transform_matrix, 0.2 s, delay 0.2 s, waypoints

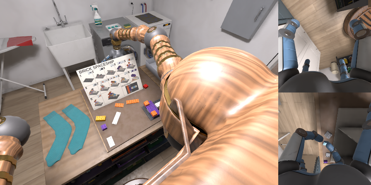R 804 -637 974, 3 2 -100, -45 89 0, 20, tips 0 -20 163, 146 0 157, 0 20 163, -146 0 157. L 555 476 1067, 0 0 -100, 0 -100 0, 195, tips 0 110 179, 110 0 179, 0 -110 179, -110 0 179. Base. Head -50 48. Camera 91 -62 1665, 43 -51 -75, -76 -65 0
right matrix: -0.894 -0.447 0.031 0.804 -0.447 0.895 0.017 -0.637 -0.035 0.001 -0.999 0.974; gripper: 0.020; thumb: 0.000 -0.020 0.163; index: 0.146 0.000 0.157; middle: 0.000 0.020 0.163; ring: -0.146 0.000 0.157
left matrix: 1.000 0.000 -0.002 0.555 0.000 -1.000 0.001 0.476 -0.002 -0.001 -1.000 1.067; gripper: 0.195; thumb: 0.000 0.110 0.179; index: 0.110 0.000 0.179; middle: 0.000 -0.110 0.179; ring: -0.110 0.000 0.179
base: 0.000 0.000 0.000
head: -0.866 0.844

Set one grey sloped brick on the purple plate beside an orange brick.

right matrix: -0.884 -0.465 0.040 0.790 -0.465 0.885 0.022 -0.596 -0.046 0.001 -0.999 0.926; thumb: 0.000 -0.020 0.162; index: 0.146 0.000 0.158; middle: 0.000 0.019 0.163; ring: -0.145 0.000 0.158
left matrix: 1.000 0.000 -0.001 0.555 0.000 -1.000 0.000 0.476 -0.001 0.000 -1.000 1.067
